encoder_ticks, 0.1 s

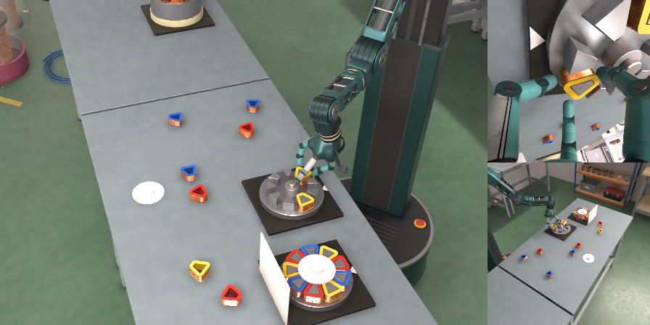R joints 4 34 57 10 -105 60, 549 -75 54, 10 -41 -91, 48 -78 41, 54, tips 0 -28 152, 44 25 154, -25 14 153. Torso joints 812. Base. Camera 1854 440 1296, -66 -36 -66, -49 87 0
2096,2432,2699,2161,851,2725,54,0,-28,152,44,25,154,-25,14,153,812,0,0,2048

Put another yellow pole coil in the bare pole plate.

2096,2434,2716,2162,832,2729,53,0,-28,152,42,25,154,-24,14,153,812,0,0,2048
